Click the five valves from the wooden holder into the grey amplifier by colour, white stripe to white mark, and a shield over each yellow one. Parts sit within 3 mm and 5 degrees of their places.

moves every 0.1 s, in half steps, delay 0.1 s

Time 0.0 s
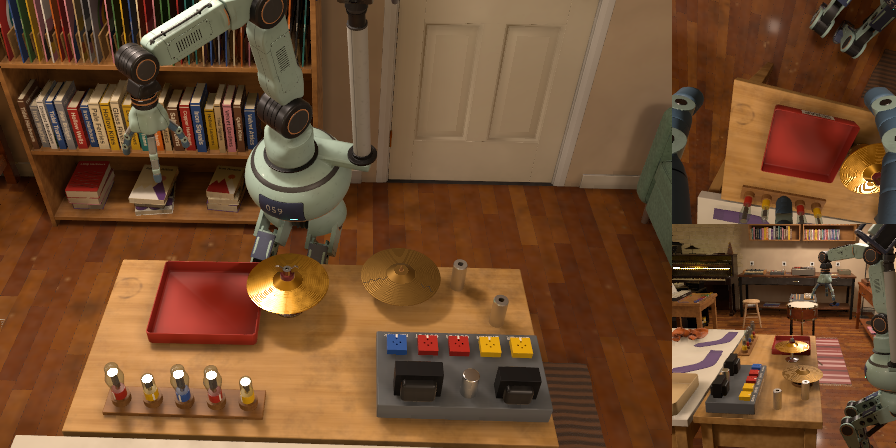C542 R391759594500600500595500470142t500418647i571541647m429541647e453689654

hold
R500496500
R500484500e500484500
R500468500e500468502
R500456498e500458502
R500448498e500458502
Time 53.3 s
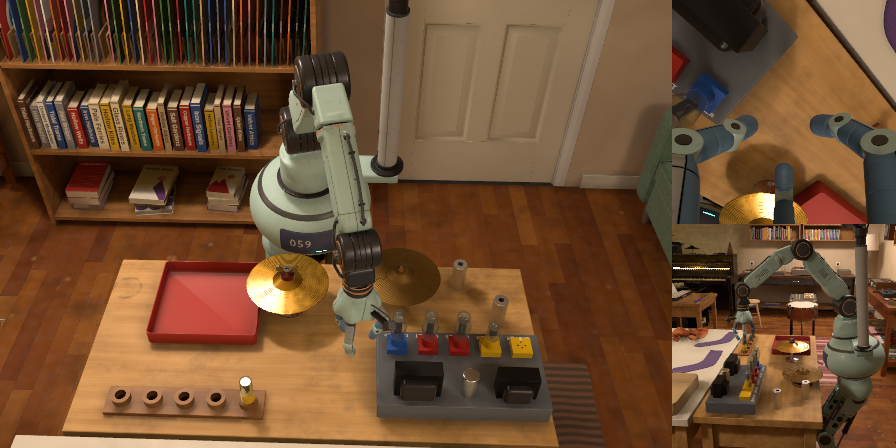C542 R506792481500600500400500491052t500466646i530517647m471517647e491683552

R428510485500570502500
R426512484500568502500
R426512484500568500500
R428510485500566500500
R430510485500566502500
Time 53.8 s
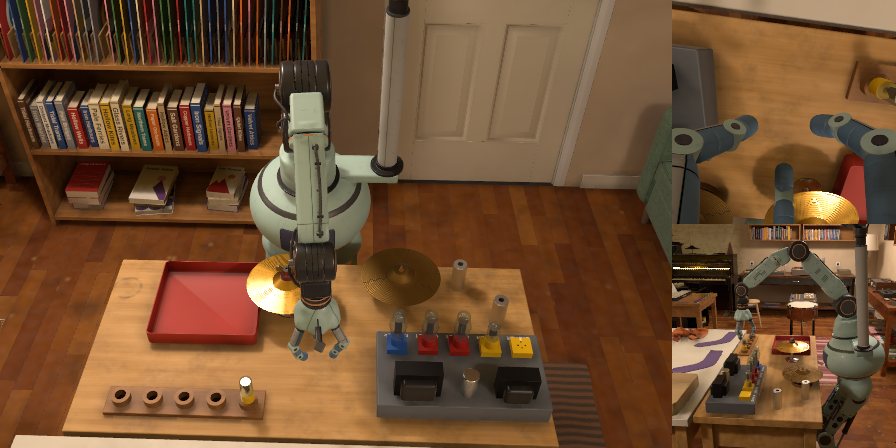C542 R486795477501600500415501553052t500466646i530517647m471517647e482685549

R427512487500568502500
R426512484500568502500
R424512484500568500500
R418516483500562500500
R408520481500554502500
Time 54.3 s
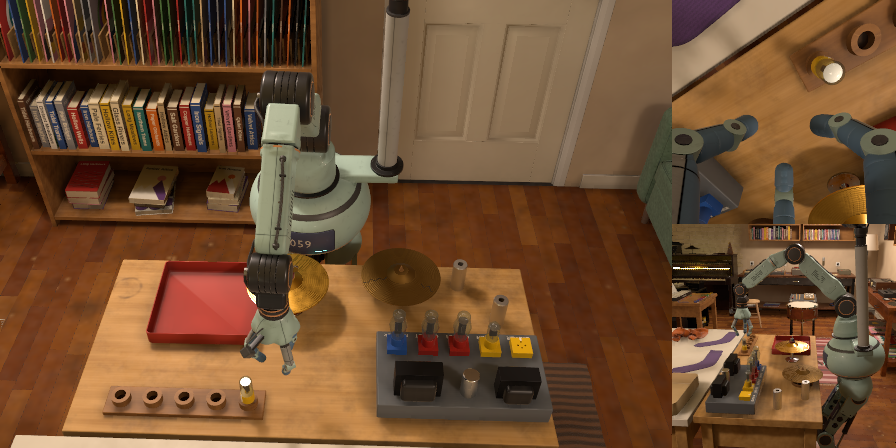C542 R465798472501600500463500593052t500466646i530517647m471517647e473690545

R412526482500540502500
R437532486498522502500
R469528494
R490514498
R498502500500500500500
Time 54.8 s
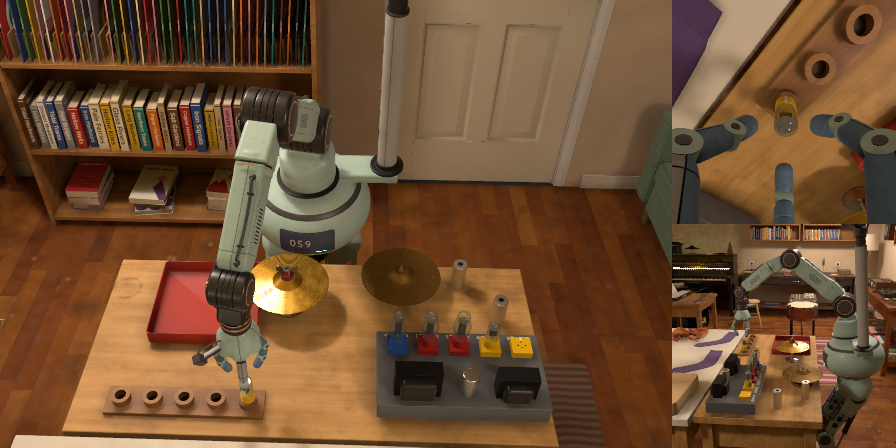C542 R451805469500600499482501598052t500466646i530517647m471517647e466695541

hold
hold
R502518500t500509500i492495500m509495500
R504534503500502500500t500512500i490494500m511494500
R504542503500504500500t500512500i489494500m511494500
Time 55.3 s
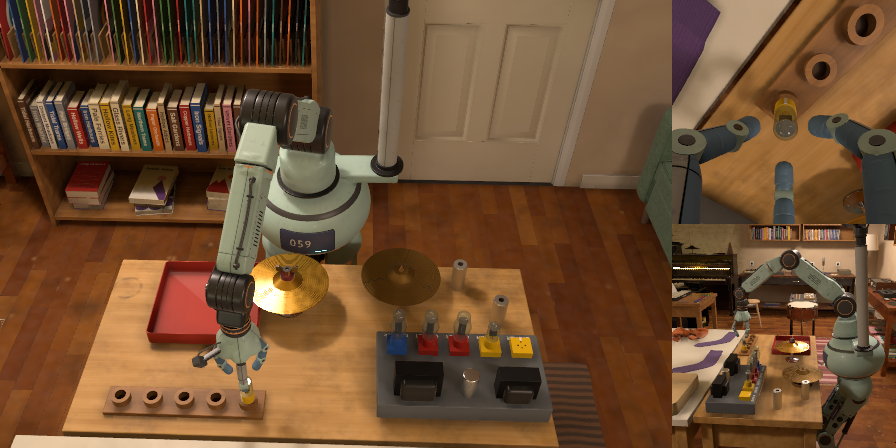C542 R451809470500600500483500598038t500473647i524514647m477513647e466697540

R502540500t500508500i492496500m504497499
R500534502t500508497i489494495m511493495
R500522500t500504500i496498500m504497500
R500510500t500508497i489493495m511494495
Rt500519490i475486484m525487484
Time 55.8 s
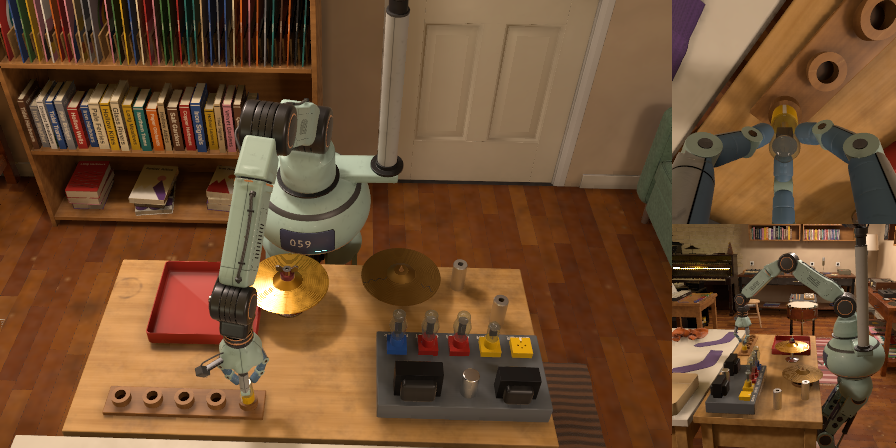C542 R452815470500600499484501599022t500482646i517510647m483509647e466700538

Rt500529481i464479470m536481470
hold
Rt500527483m534481472
R500498500
R500480500
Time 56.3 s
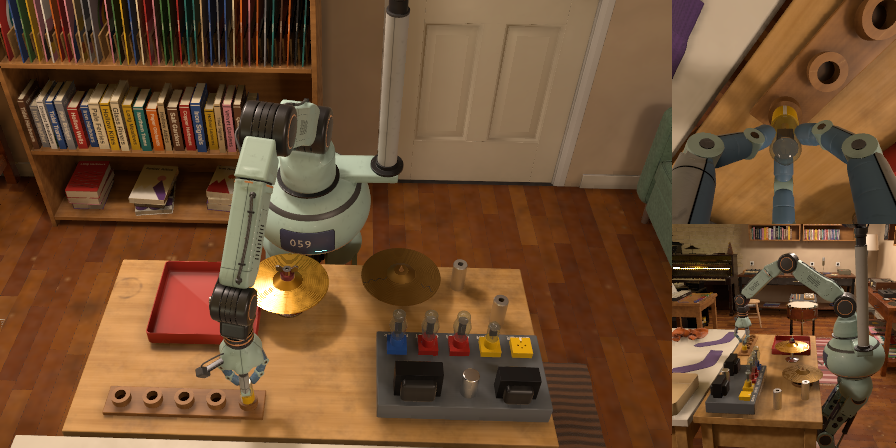C542 R452816470500600499484501599020t500483645i516510646m484508645e466700538

R506456503t500525485i467480474m532483475
R524432515500490500500t500519490i474483482m526486483
R547422529500476500500i474484482m526487483
R572432542500458500500
R587450547502444500500t500521488i472483480m527486481
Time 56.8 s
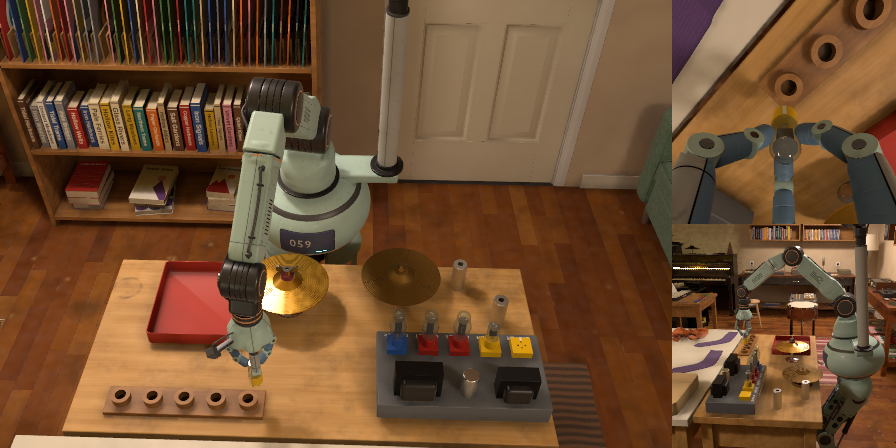C542 R461799476500600498466501594020t500483645i516510646m484509645e472688547

R588468541502436500500t500523486i469481477m530484478
R588474531502432500500t500526484i466480473m533483474
R586478520502434498500t500527483i465479471m535482472
R589478512500432498500
R588482508500434498500
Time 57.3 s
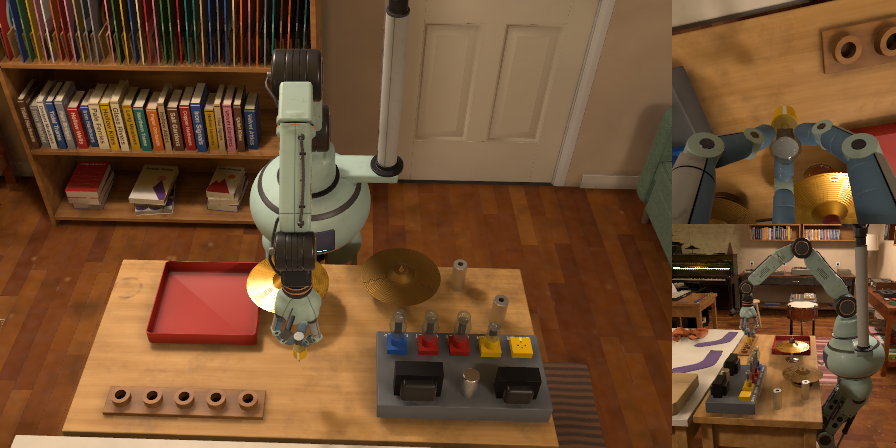C542 R485792483500600499418500557020t500483645i516509646m485509645e482680555

R589482504500434498500
R589484500500434500500
R592484499500432500500
R592484499502432498500
R590484498500432498500
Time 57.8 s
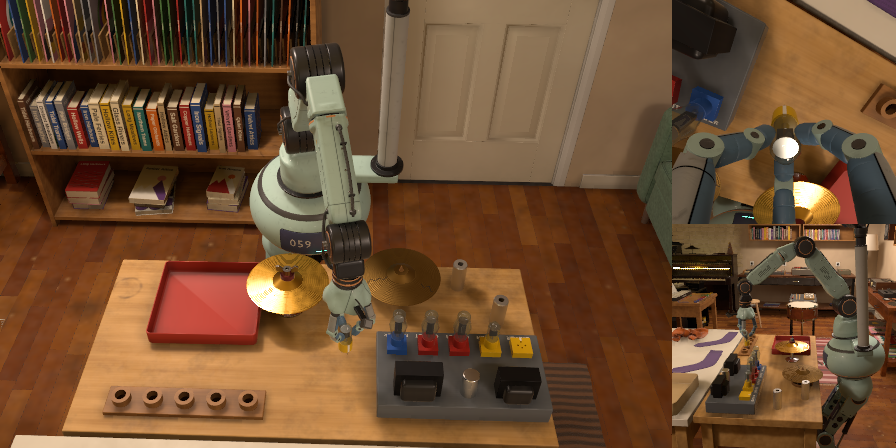C542 R508788484500600499400500503020t500483645i516509646m485509645e490679556

R588484498500434498500
R590482498500434498500
R590484498500434498500
R590484498500432500500
R590484498500434500500
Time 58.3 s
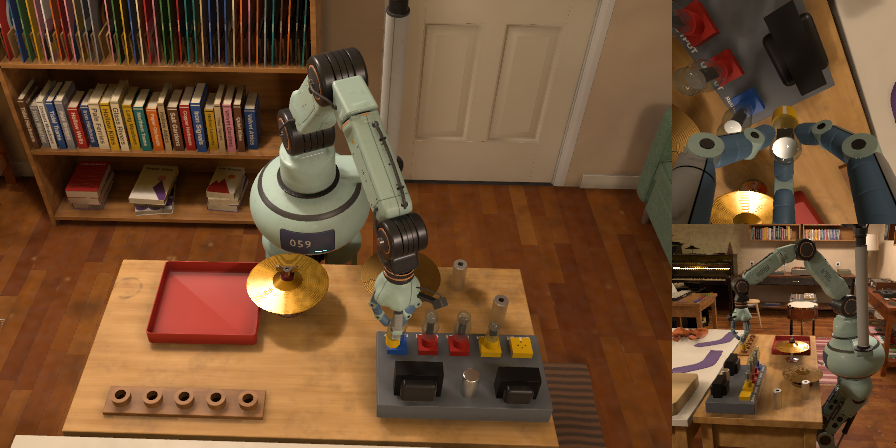C542 R534783484500600500421500438020t500483645i516509646m485509645e502683555

R592484499500434498500
R588484498500434498500
R588484498500432498500
R589484500500432498500
R591484503500434498500
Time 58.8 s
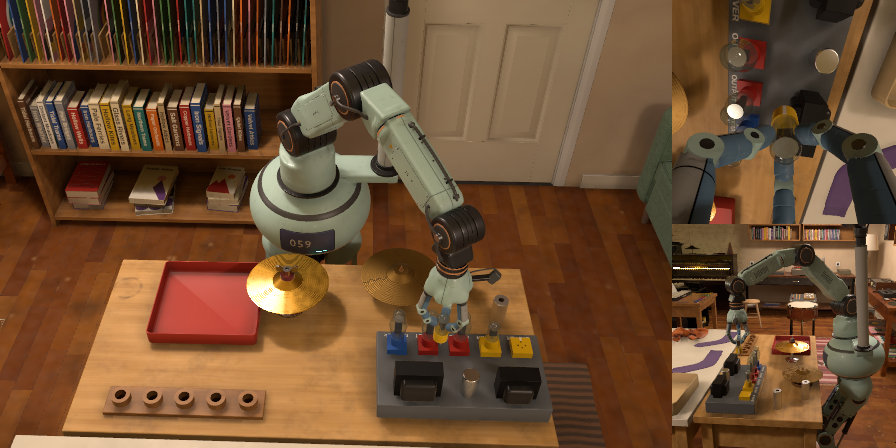C542 R559778483500600500473500404020t500483645i516509646m485509645e514690553

R593486505500434500500
R590488509500434500500
R589490514500432498500t500525485i467480474m532484476
R586490520500432498500i466480473m533483475
R586494530500432498500t500527483i465479470m535482472
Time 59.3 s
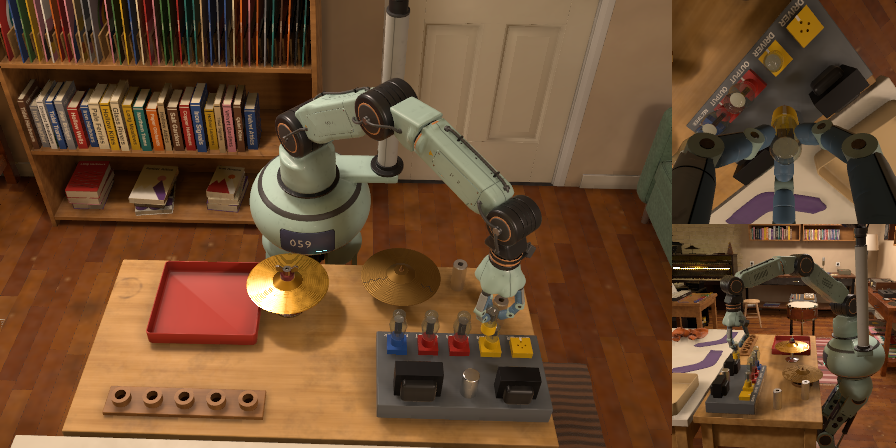C542 R583774487500600501536501407020t500483645i516509646m485509645e527701552

R583504538500434498500
R577528543500434500500
R570556541500438500500t500524485i467480474m532484475
R549584530500450498500t500519490i473484482m527488483
R526596515500466498500t500518490m526488483
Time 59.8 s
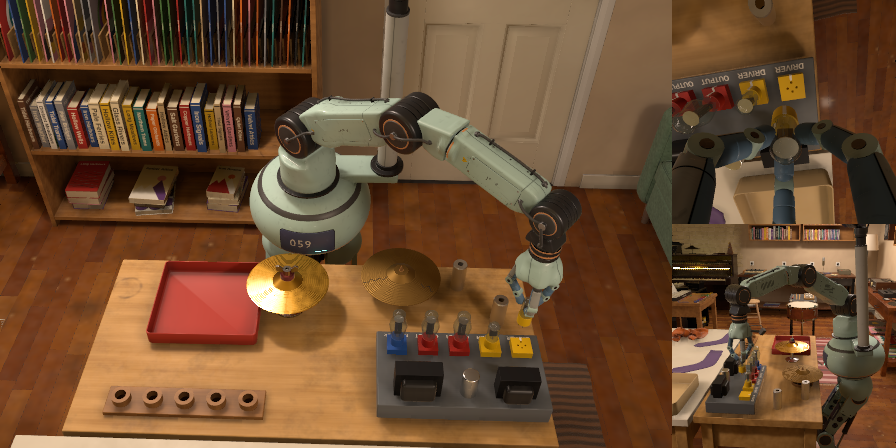C542 R603785497500600501581501441020t500483645i517509646m485509645e539710554

R507582505500480498500t500521488i470482478m529486480
R502556502t500524486i467481474m532484476
R500528500t500527483i464479470m534482472
Rt500522487i469482477m529485479
Rt500518490i473484481m525487483
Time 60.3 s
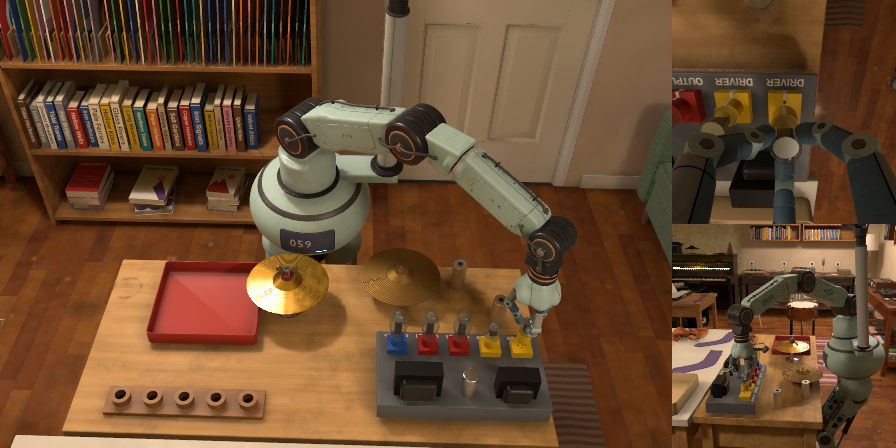C542 R604799498500600501586500448020t500483645i517509646m485509645e541715553

hold
hold
R498500502498506498500
R497502504498512498500
R498506502
R500510500
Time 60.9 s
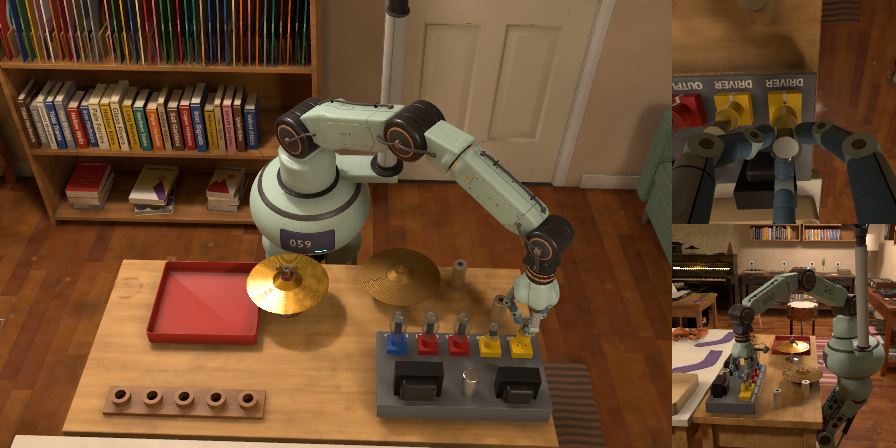C542 R603799498502600500583499444020t500483645i517509646m485509645e540713553

R500512500500500498500
R500512500
R500512500
R500512500
R500514500t501520489i471484479m527487482
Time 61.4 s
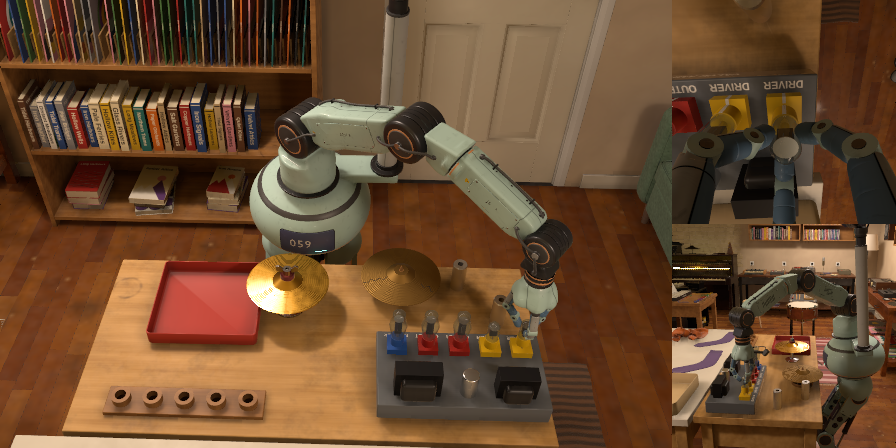C542 R604802498503600500583498444020t500483645i517509646m485509645e540714553

R500516500t501523487i468482476m530485479
R500518500t501525485i465481472m533483475
R500518500t501527484i464480470m534482473
R500520500t501526484
R500524500t501526484i464480471
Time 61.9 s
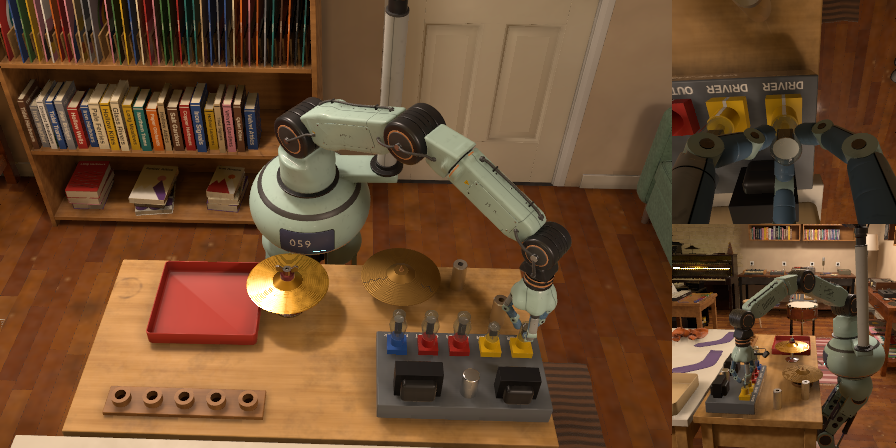C542 R604803498503600500583498444019t500484645i516510646m485509645e540714552

R500528500
R500528500t500527483i465480471m533480472
R498530500
R498532500
R502502498
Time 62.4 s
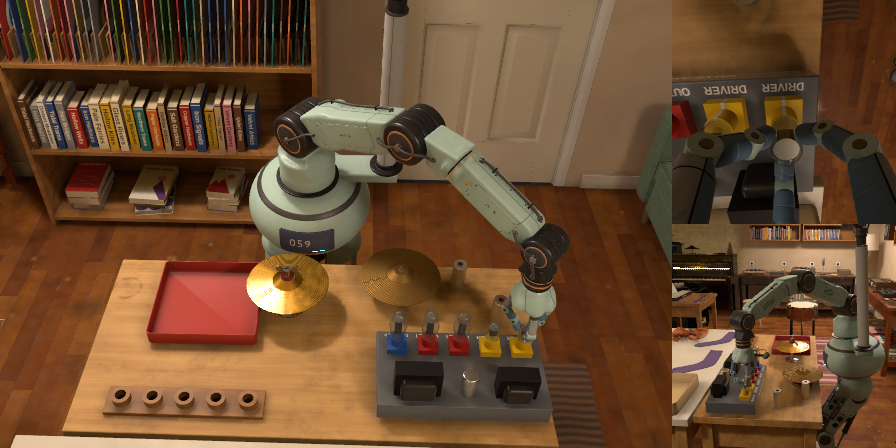C542 R603805498503600500583497444019t500484644i517510645m485509644e540715552

hold
R500504498
hold
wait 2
R498502500t500520489i474485483m525486483
Rt500506497i491495496m508495496
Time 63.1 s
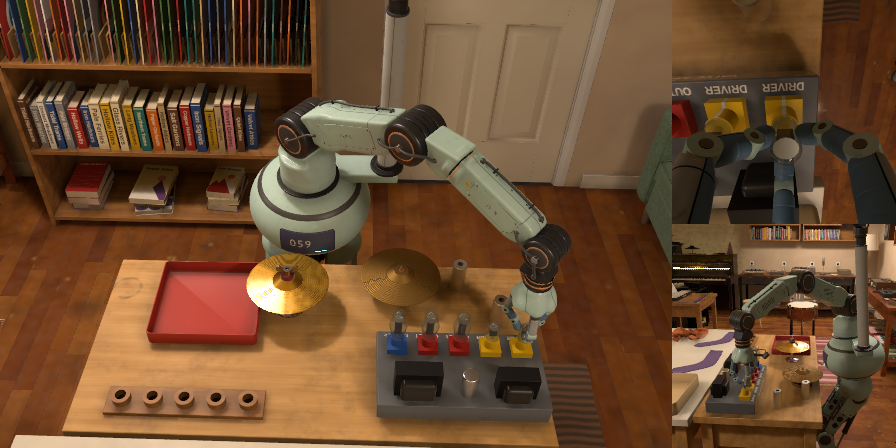C542 R604804498502600500583498444019t500484645i517510645m485509645e541715552

R500500500t500499500i501500500m499500500
R500500500t500497500i502501500m497501500
R500496500t500495500i504502500m496502500
R500488500t500480501i516509500m483510501
R500464500t500481501i517510500m483510501
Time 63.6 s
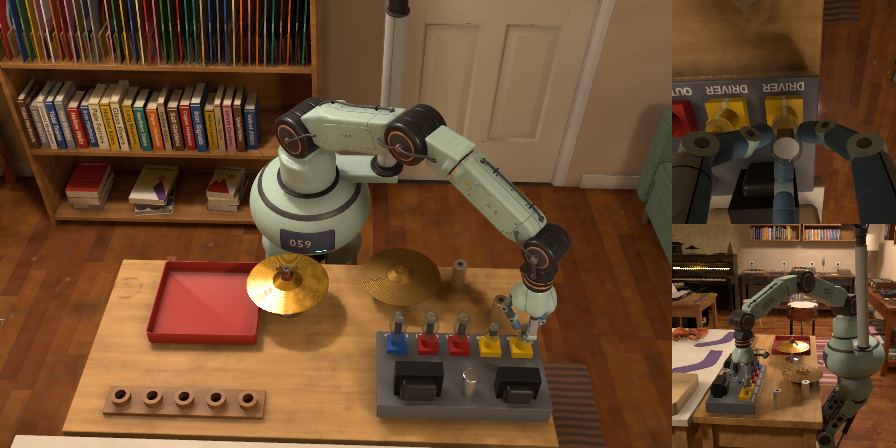C542 R603804498502600500583498444030t500478645i521512646m481511645e540714553

R501444506500502500500t500487501i511507501m488507501
R501434529500506502500i504502500
R500436555500508502500
R491460580500512502500
R478490598500514500500
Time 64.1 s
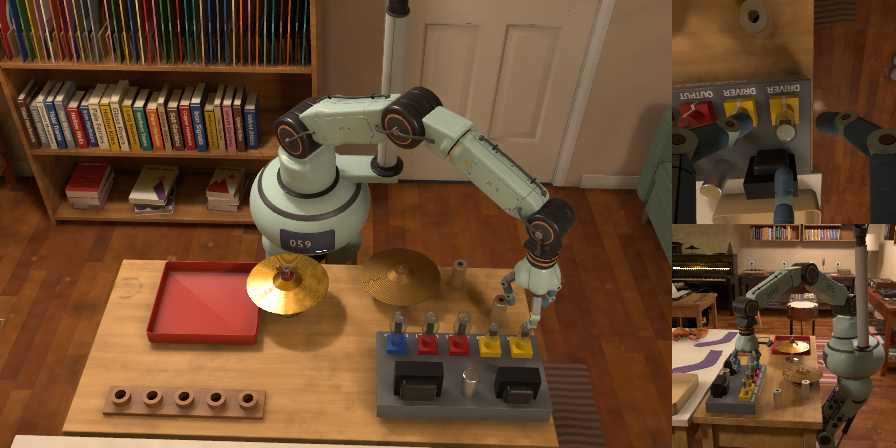C542 R603789506502600500580498440062t500461646i534519646m466519647e537700560

R465506599502516500500
R458506596502516502500
R453504597502516502500
R450504594502516502500
R448508594502516502500
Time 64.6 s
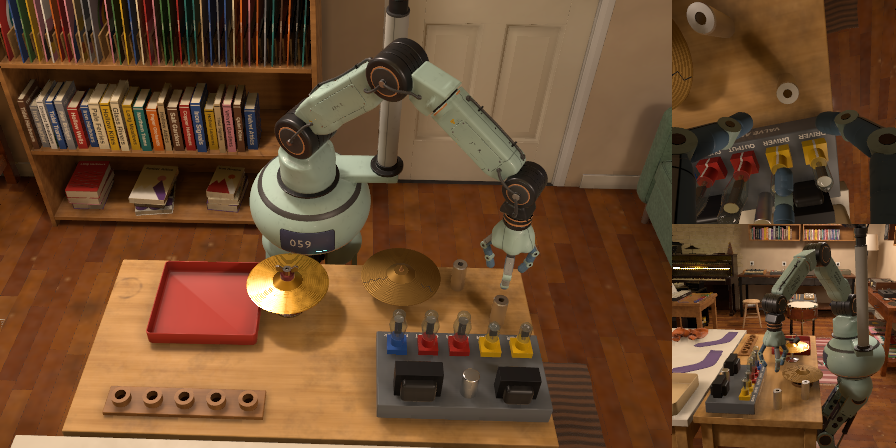C542 R594790530501600499571499430062t500461646i534519646m466519647e529685571

R448514592502516502500
R451526589502516502500
R454540583502516502500
R464562564502514502500
R478578543502510500500
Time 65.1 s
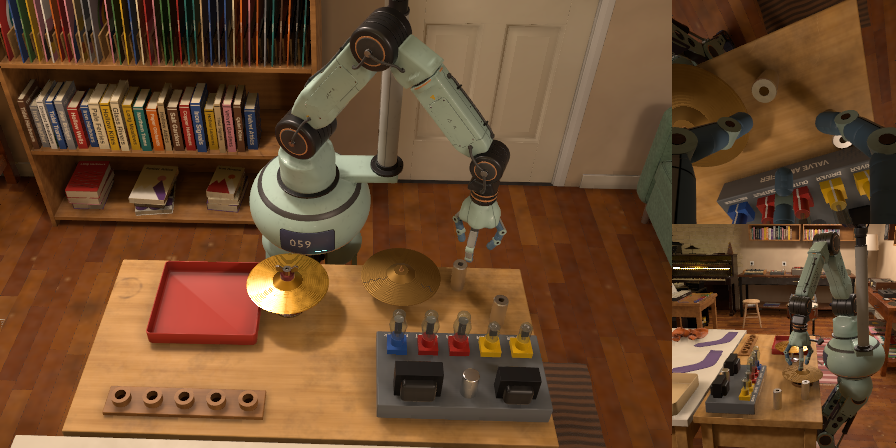C542 R579797557500600499559500419062t500461646i534519646m466519647e523675582

R488570518502506500500
R497550506
R500526502
R500508500
hold
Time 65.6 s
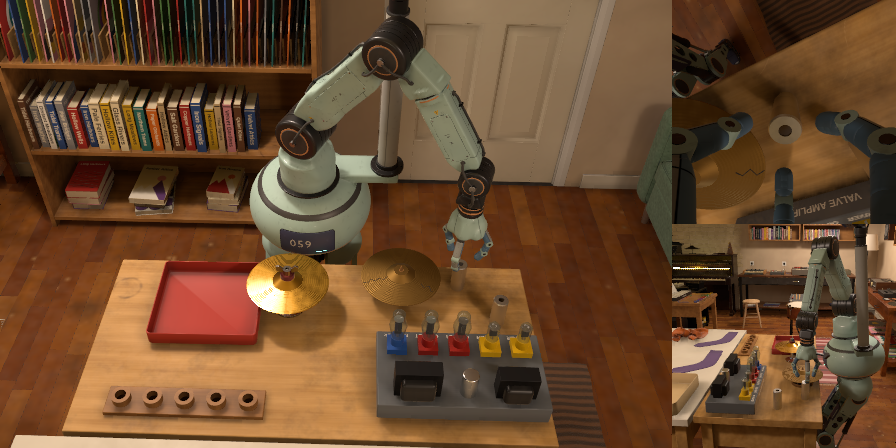C542 R577811561500600500555500417062t500461646i534519646m466519647e528680579

hold
R500518500t500506500i495498500m505497500
R500534500t500512500i490495500m510494500
R500542498t500512500i490495500m510494500
R500540498t500512500i490494500m511494500
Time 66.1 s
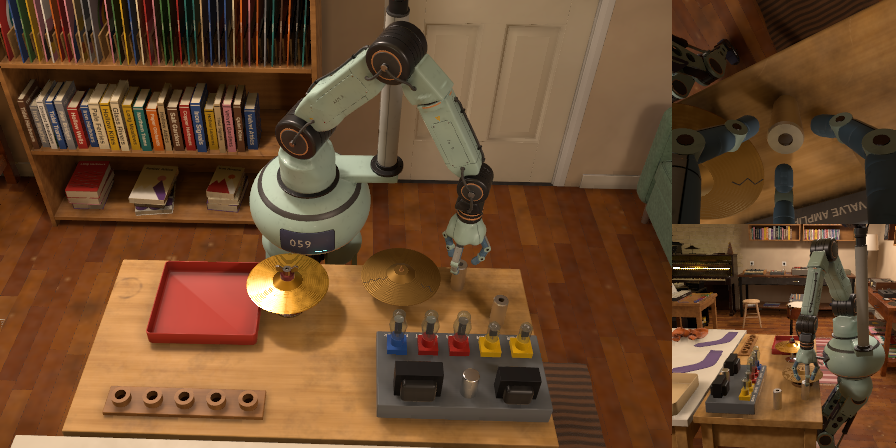C542 R577816560499600500555501417047t500470647i528516646m472516647e530682578

R500530500t500505500i492495500m505498500
R500520500t500504500i496498500m505497500
R500510500t500504499i497498499m505497498
Rt500512495i487492494m515491493
Rt500519491i478487487m523486486
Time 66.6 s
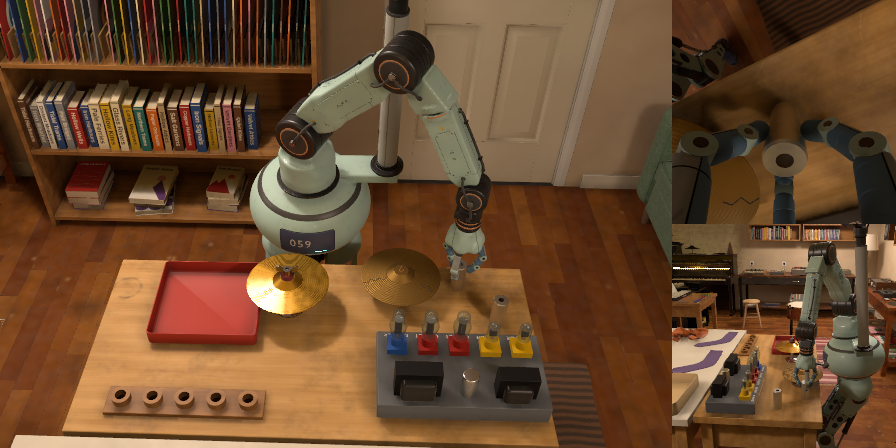C542 R577822560500600500555500417031t500478646i521512646m480512646e534686576

Rm522487487
Rt500514494i483490491m517490491
R500498500
R500480500m518490491
R500458500
R500432500500496500500
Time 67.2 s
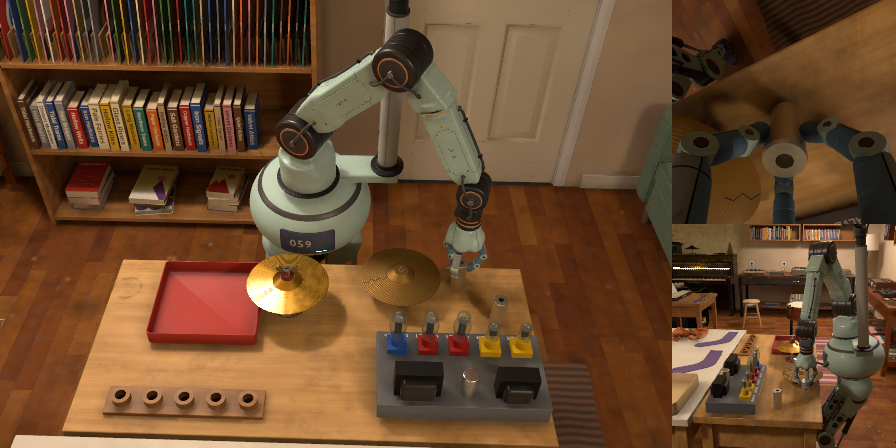C542 R577819560500600500555501417030t500478646i520512646m480511646e533685576

R500410500500490500500
R500398498500488500500t500515493i482489491m519489490
R503398492500486500500t500518492i479488489m521487488
R504402478500484500500t500520490i477486486m524486486
R505410460500484500500i476486486m525485485
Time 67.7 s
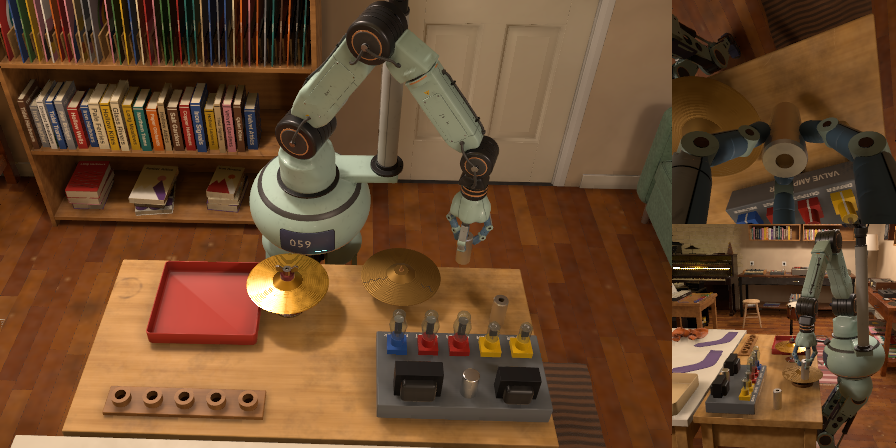C542 R578794559500600500564500423029t500478646i520512646m480511646e520673583

R510428437500484500500t500520490
R512446415500484502500
R514468405502484502500
R515484399500484500500
R515494397498484500500
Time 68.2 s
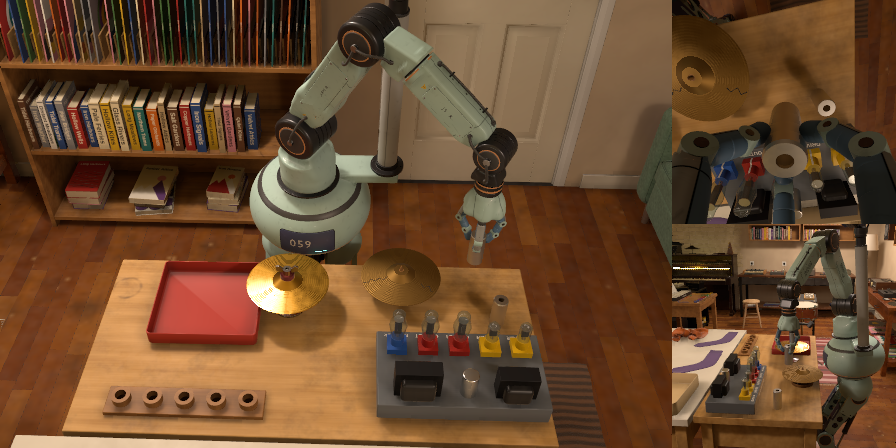C542 R580778539500600501575501433029t500479646i520512646m480511646e516673580

R513498395498484500500
R515500395500484500500
R515500397500486500500
R514504401498488500500
R512510411498490498500
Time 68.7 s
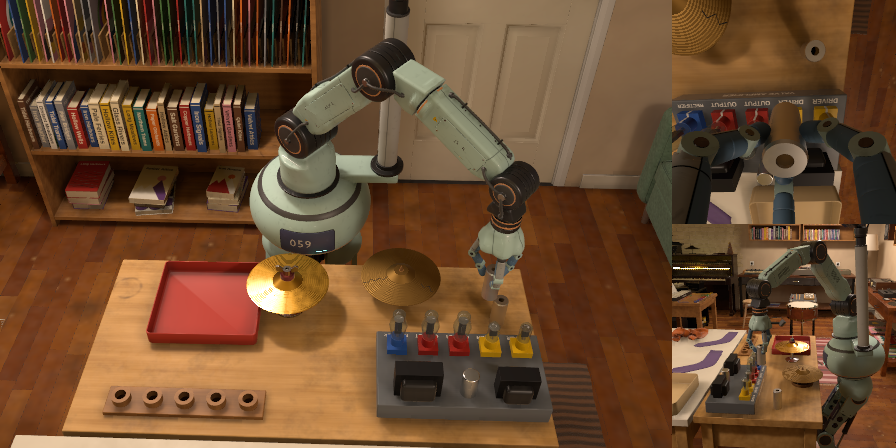C542 R584777511500600501583501445029t500479646i520512646m480511646e523684566

R508520434
R505526464498498500500
R503516486t500518492i479487488m522487488
Rt500514493i483490491m517490491
R500500500
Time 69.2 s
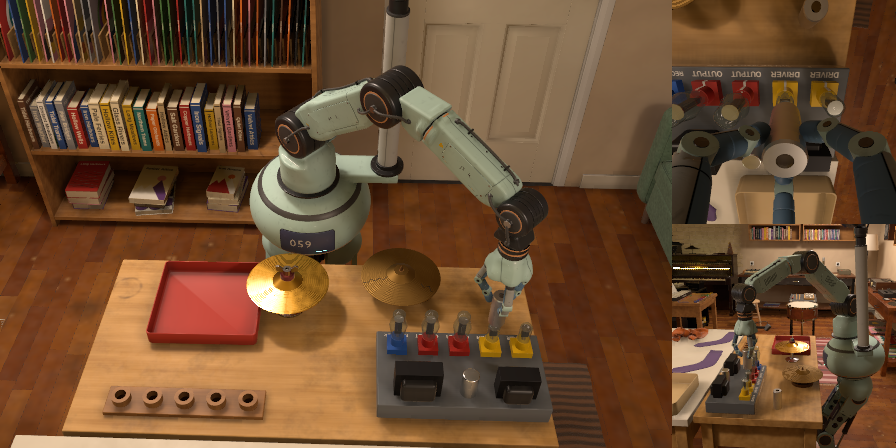C542 R586782498500600500585500448029t500478646i520512646m480511646e527695557

hold
Rt500514494
R500502502500500502500
R501508504
R502520502
R500532500
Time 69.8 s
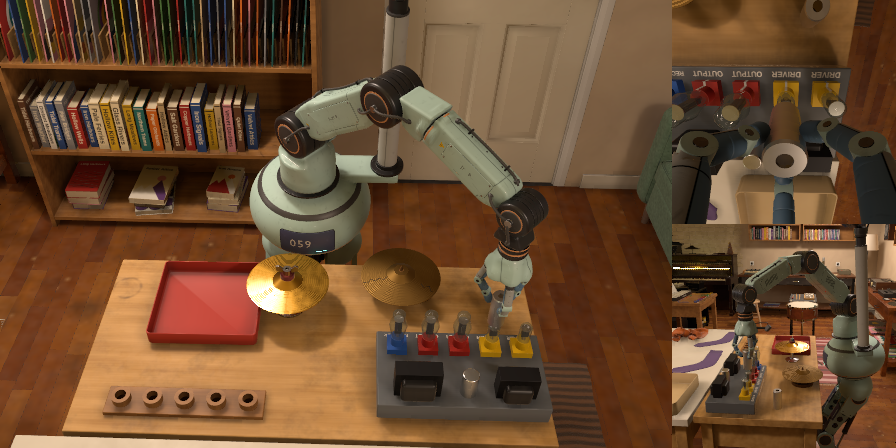C542 R586783499499600500585501448030t500478646i520512646m480511646e528695557

R500544500
R500550500
R500552500
R500548500
R500542500
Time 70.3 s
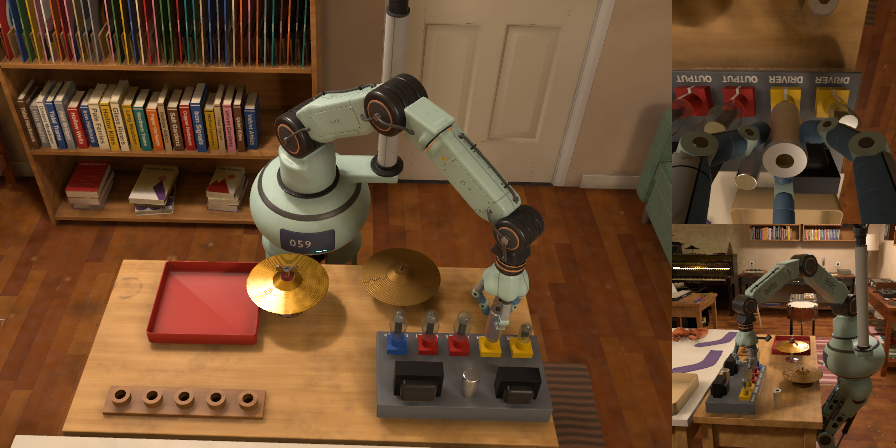C542 R586794499499600500585501448030t500478646i520512646m480511646e530699555

R500534500
R500526500
R498518500
R500508500
R500502500
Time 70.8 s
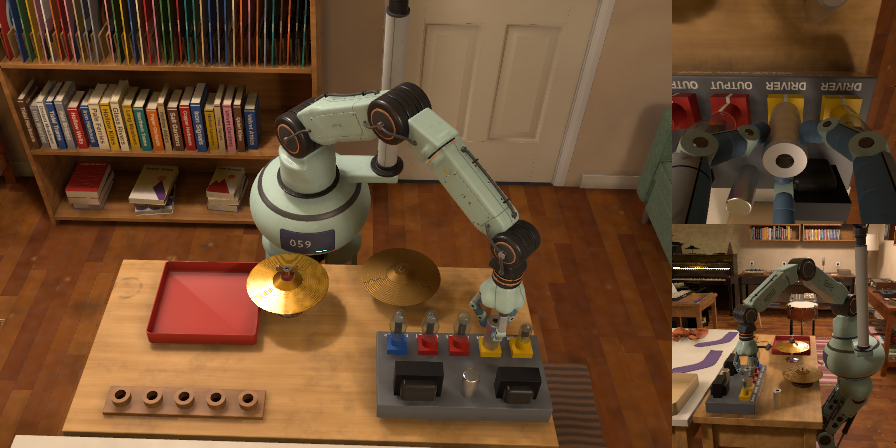C542 R586803499499600500585501448029t500478646i520512646m480511646e531702553

Rt500517492i481488489m519488489
Rt500519491i478486487m522486487
R500498500t500521490i476485486m524485486
R500480500
R500454500
